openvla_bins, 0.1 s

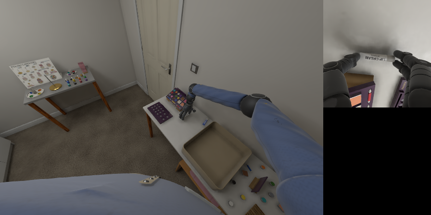R 257 83 1146, 1 64 77, -78 49 -40, 91, tips 0 -58 177, 15 54 178, -15 57 178. Base. Camera 967, 0 -65 -76

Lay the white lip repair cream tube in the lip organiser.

128 124 123 128 128 128 128 128 128 128 128 128 128 128 128 128 128 128 128
